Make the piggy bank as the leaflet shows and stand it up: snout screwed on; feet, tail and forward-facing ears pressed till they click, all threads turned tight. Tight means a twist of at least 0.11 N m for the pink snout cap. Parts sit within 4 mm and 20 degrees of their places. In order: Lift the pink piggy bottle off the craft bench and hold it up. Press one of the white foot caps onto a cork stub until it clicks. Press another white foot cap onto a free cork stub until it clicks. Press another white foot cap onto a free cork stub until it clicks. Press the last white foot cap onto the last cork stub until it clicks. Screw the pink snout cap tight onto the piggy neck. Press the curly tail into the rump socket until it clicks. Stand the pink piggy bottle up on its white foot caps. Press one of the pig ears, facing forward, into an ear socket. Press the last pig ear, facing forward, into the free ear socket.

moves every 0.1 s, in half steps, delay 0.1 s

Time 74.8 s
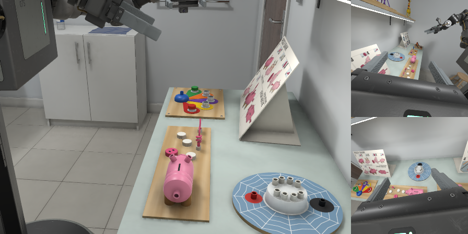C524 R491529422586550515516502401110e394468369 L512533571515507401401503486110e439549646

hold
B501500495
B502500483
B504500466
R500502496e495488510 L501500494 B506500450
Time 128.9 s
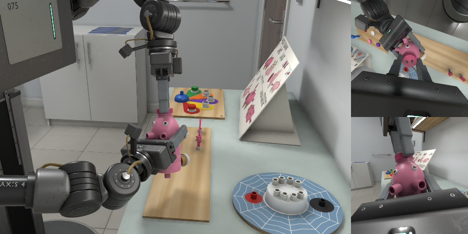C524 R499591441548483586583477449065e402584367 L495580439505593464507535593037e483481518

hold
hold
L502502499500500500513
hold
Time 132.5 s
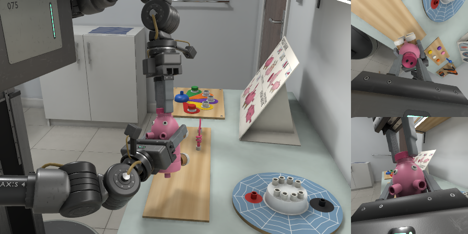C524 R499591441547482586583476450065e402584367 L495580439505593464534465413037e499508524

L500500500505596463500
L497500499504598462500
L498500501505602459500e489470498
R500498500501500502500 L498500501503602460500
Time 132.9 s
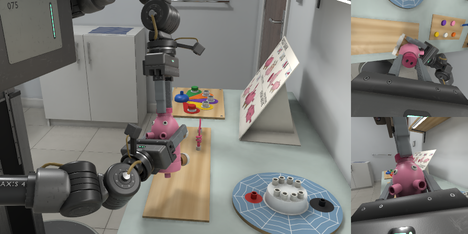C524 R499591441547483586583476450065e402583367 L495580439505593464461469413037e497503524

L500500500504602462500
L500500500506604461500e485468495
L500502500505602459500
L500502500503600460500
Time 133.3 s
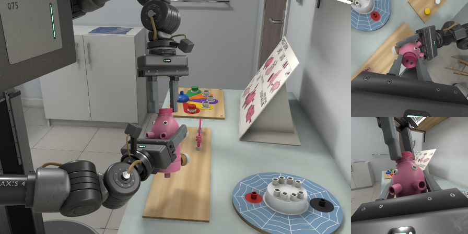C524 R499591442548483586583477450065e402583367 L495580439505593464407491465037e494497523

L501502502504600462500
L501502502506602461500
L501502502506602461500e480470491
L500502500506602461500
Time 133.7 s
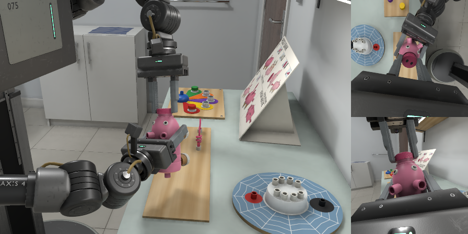C524 R499591442548484586583477450065e402583367 L495580439505593464409519537037e492491522

L500502500505602459500
L503502501503602460500
L503502501504602462500
L503502501504596462500
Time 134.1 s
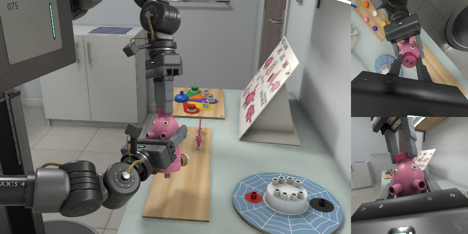C524 R499591441548484586583477449065e402584367 L495580439504593464467536588037e487486520

L502502499505590463500e475476483
L502502499504574469500
L502502499503554479500
L502502499501532487500
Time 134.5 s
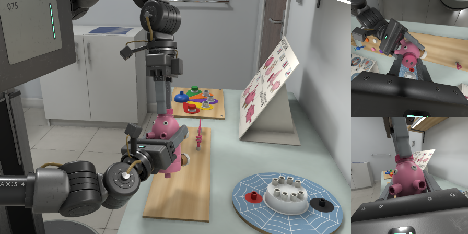C524 R499591441549483586583477449065e402584367 L495580439505593464529533590037e483481517

hold
L500502500501506497500
hold
hold
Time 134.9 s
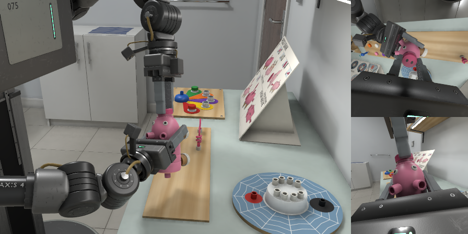C524 R499591441549483585582477448065e401584367 L495580439504593464538532587037e482480517

L500502500499502498517
hold
L500502500
hold
L500498500
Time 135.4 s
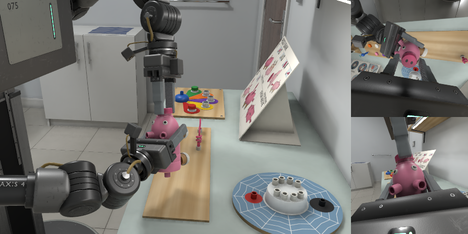C524 R499590442547483586583477450065e402584367 L495581439505593464539532587054e482480517

L499488506
L501478513501494502482
L508474531500478507500
L516480547499460513500
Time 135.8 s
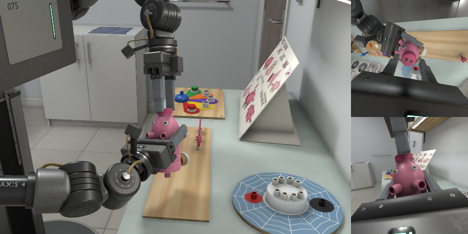C524 R499590441547483586583477450065e402584367 L495579440505593464538532587054e482479518

L526498564497436521500
L536516575496416527500e548522571
L540526581493406530500e553536580
L543528586493400533500
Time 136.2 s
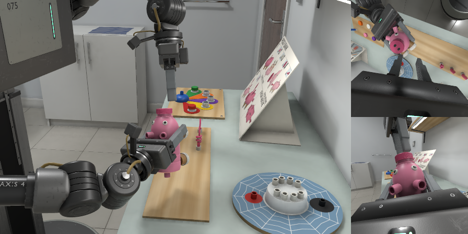C524 R499590441548483586583477450065e402584367 L500578452508593465493536593036e488479530

L544528588493398533500
L544526588492396531500
L542528585491394530500e526530574
L539534577489396531500e520532565
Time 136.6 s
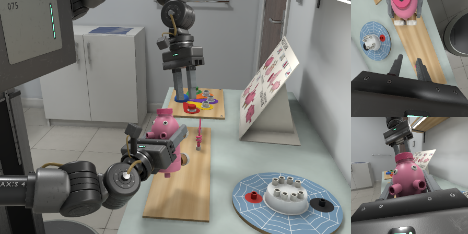C524 R499590441548483586583477450065e402584367 L510584471511593466425530558036e497487548

L536544560488398529500
L529560541488400529500e528566537
L521578518487412525500e532588517
L515590502489428519500
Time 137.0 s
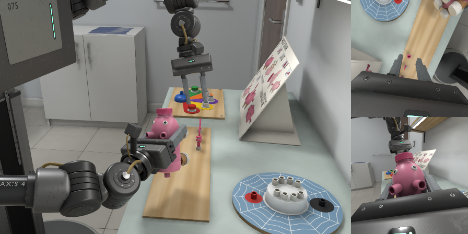C524 R499590442548483586583477450065e402584367 L517593484515593468402512488036e502497560

L508582495493452512500
L501560494497474507500
L499532498498488504500
L500510500498496501500
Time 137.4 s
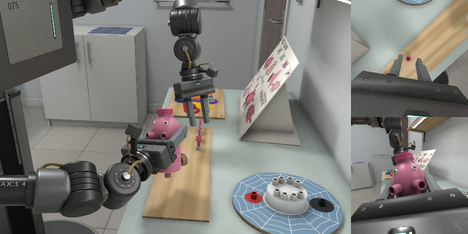C524 R499591441548483586583477450065e402584367 L520610484518594469413501451036e506512558

hold
hold
hold
R498502501501500509500 L499516498
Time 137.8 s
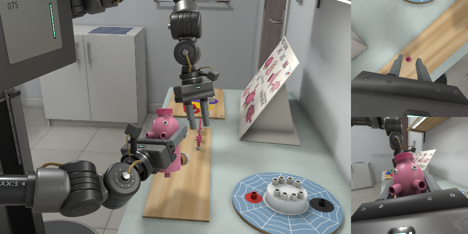C524 R499590442548483586583477450065e402584367 L520611484518593469414500449036e507513558

R500502504505500523500 L500532500502502499500
R502504506509498544500 L500546500
R501506509513500565500 L500548500500502500500
R502508511518504581500 L498542501
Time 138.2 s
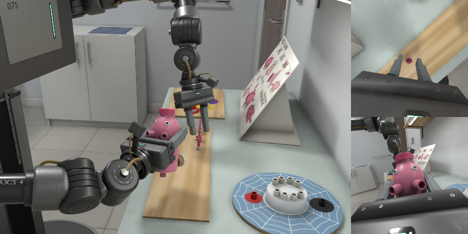C524 R499591442549488586586493450065e401583367 L520617484518594470413501450036e507517557

R501510513523508592500 L501528502500500500464
R501510513525512595500 L500514500
R500510512526518597500
R502510511527524594500
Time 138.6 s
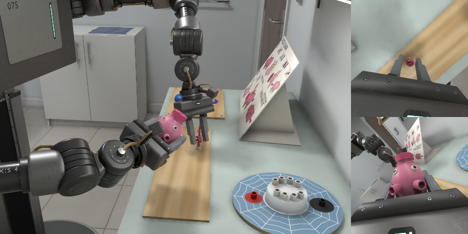C524 R500594445556511582562560450065e401581365 L520623484518594470413500451019e508523556

R502508511528530592500
R500510512528534592500
R500508512529540590500
R500510512529546586500
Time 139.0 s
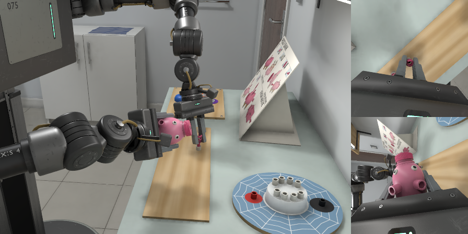C524 R500595447558531575507590457065e405579366 L520623484518594470413500451017e508523556

R500508512529550583500 L500496500
R499508510530556581500 L500484500
R499508510530560576500 L499468503500498500500
R498510508527564573500 L498442504498490504500e495454510
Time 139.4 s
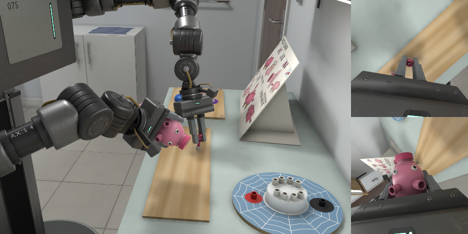C524 R500598449558554561436577492065e415576370 L520621484518594469413500450017e508520556

R498508508527566568500 L495422508496476509500
R498506508523562559500 L492412514495454518500
R497504507517554546500 L489412524494434525500
R499502503511538529500e533474515 L487406527494416532500
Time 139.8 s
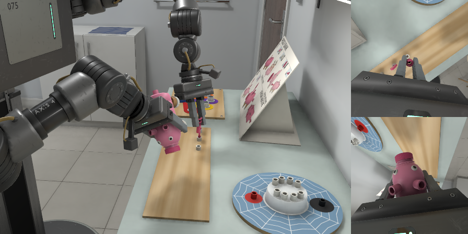C524 R500599451554569549416543533065e424572374 L519607485517594470424493435017e506511560

R499502503506522517500 L486400530494404535500
L482398528494398535500e480438525
L480402520495398534500
L472410501497394533500
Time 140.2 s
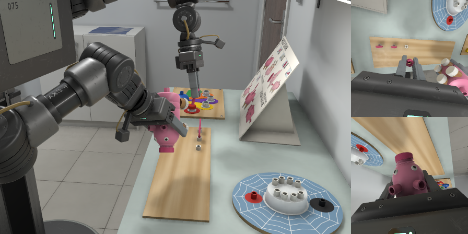C524 R500600452552574542419528551065e429568376 L515584492512596476493476403017e502497567

R499500498 L464426478499396532500
L457440451499396529500e486464438
L449450431501394528500e485468417
L445456421502396525500e476460406
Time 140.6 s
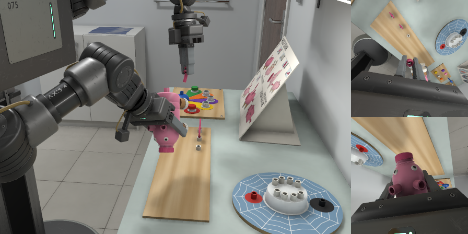C524 R500600451552574542419528551065e429568376 L509570488507598481559480422017e500491561

L444462420502400522500e471464407
L452476429503416519500e472472418
L464494440502434515500e476484430
L480506458501460509500e486496452
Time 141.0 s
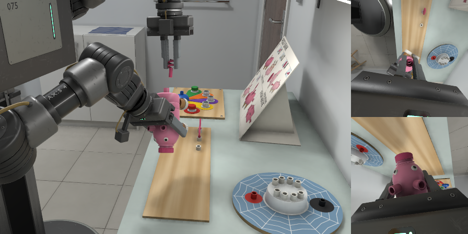C524 R500600451552574542419528551065e429568376 L498563472503599487598494479017e494484542

L490512478500480504500
L497508492
hold
L500500500
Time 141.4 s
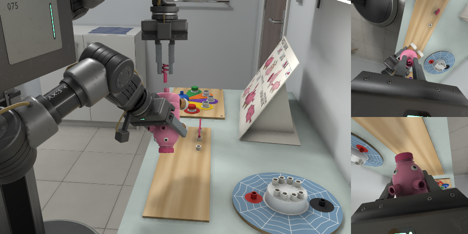C524 R500600451552574543419528551065e429568376 L495564465501599488600499499017e492484535

hold
hold
L502506499498498501500
L503512498497498502500
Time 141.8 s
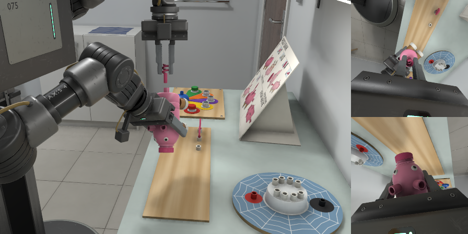C524 R500600451552574542419528551065e429568376 L495564465501599488600499498017e492484535

L503512498
L503510498496500500500
L502510496
L500510496
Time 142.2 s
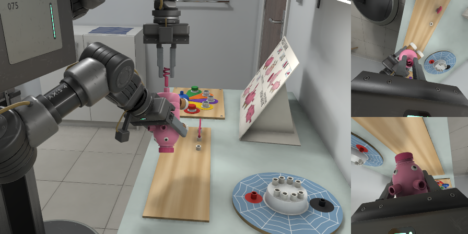C524 R500600451552574542419528551065e429568376 L496567465500599485600500499017e494486536

L498512494
L499514491
R499496503 L501516490
R500492504 L501516490
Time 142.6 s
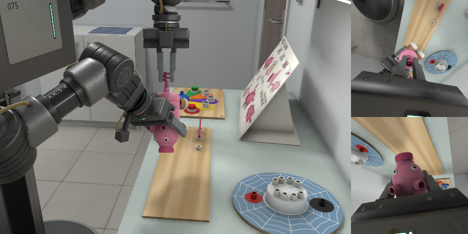C524 R500600451552574542419528551065e429568376 L496569463500599485600500499017e495488535

R501486509e508482497 L501516490
R501478513e511472495 L498520489
R500474514e513472499 L497520488497500499500
R501474516e513474499 L497520488
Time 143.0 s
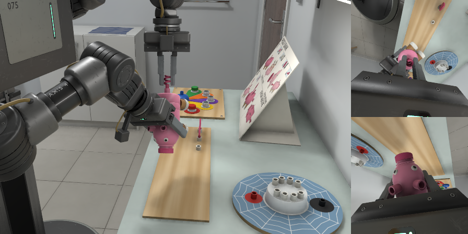C524 R500600451551575542419527551065e429566375 L496571463500599486600500499017e495489533

Re513476499
R502478515 L499516491
R502482511 L498510494
R502490506 L497502499
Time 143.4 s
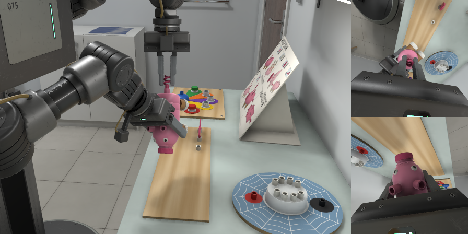C524 R500600451551575542419527552065e430564374 L496571462500599486600500500017e495489533

R500494504501500497500 L498498501
R501500502 L499496503500500500500
R500500500
hold
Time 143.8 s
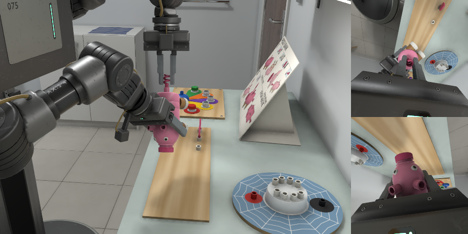C524 R500600452552574543419528551065e429564374 L496570463500599485600500499017e495489534

hold
hold
L499496503500500500519
hold
hold
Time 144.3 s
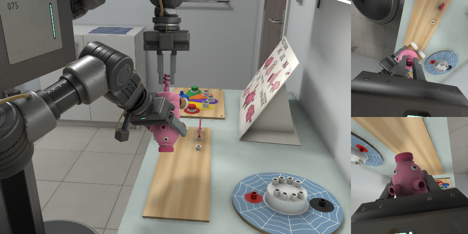C524 R500600451552574542419528551065e429564374 L496570463500599485600500499022e495489534

R500500500
hold
hold
L499494503
L499482510
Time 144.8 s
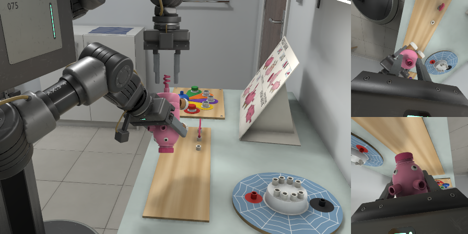C524 R500600451552574543419528552065e429564374 L496570463500599485600500499036e495488534

L502470525
L507464541504500500500
R501500502497498499500 L517482556512502500489
R501500502495494496500 L528518565518502498500e499492517
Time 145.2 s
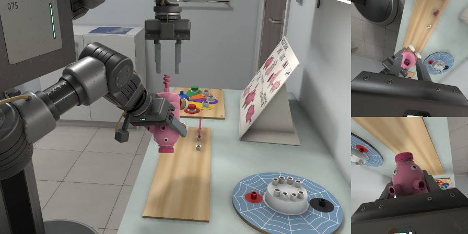C524 R500600451552574542419528551065e429564374 L497564469500599487600499499036e494485539

R503504505487482491500 L538554575522504498500e499496506
R508508512474466486500 L549574585529506498500e501504494
R512510519462448477500 L552582593532506498500e510522486
R514514522450432470500 L552586593532504498500e516538485
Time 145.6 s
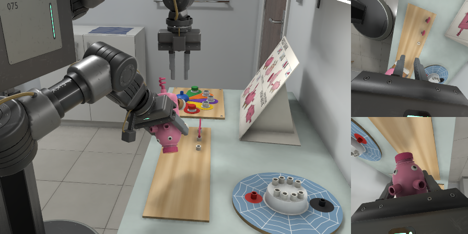C524 R501601453551575542414541531065e431563375 L505575486502600505600499496025e494484541

R517516523444422467500 L553586594531504497500e518546479
R518518524444416467500 L554586592531506497500e518550479
R516516525444414467500 L549588585529506498500e518558477
R516516525446414468500 L541592571525504498500
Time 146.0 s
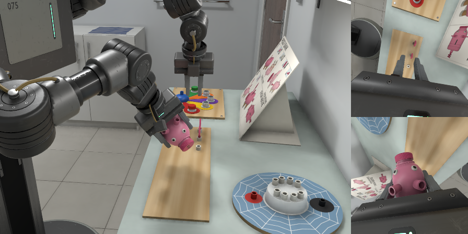C524 R504605458546580538428559462065e438558381 L517594505503596527600499492025e498493537

R516516525446412468500 L528584551518502498500
R516518525447410470500 L518568531512502500500
R518516524450410470500 L509542513
R515516524451408472500 L500518504502500499500
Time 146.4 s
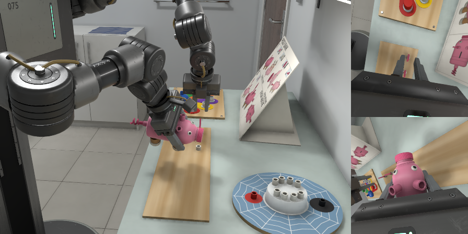C524 R509609464540585534492540409065e447550390 L523611515504592539599500490025e502508533

R515518524454408472500
R515522524458414475500
R512530519467430481500
R509542513474448486500
